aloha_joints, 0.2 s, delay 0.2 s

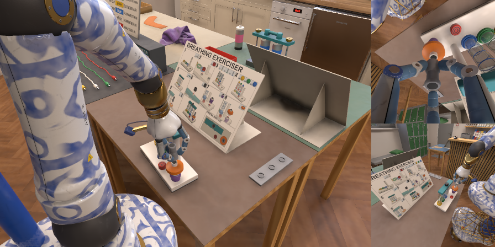R joints -65 1 -29 136 -15 39 17, 334 143 138, 16 -10 -98, 86 51 9, 20, tips 0 -19 146, 16 9 146, -15 8 146. Torso joints 502. Base. Camera 48 -311 658, 47 64 -61, 79 -61 -3
[-1.126, 0.019, -0.509, 2.382, -0.262, 0.684, 0.290, 0.14, 0.000, -0.019, 0.146, 0.016, 0.009, 0.146, -0.015, 0.008, 0.146, 0.502, 0.000, 0.000, 0.000]

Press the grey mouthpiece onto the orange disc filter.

[-1.110, 0.039, -0.517, 2.372, -0.209, 0.681, 0.227, 0.04, 0.000, -0.004, 0.139, -0.002, -0.003, 0.135, 0.001, -0.002, 0.137, 0.502, 0.000, 0.000, 0.000]
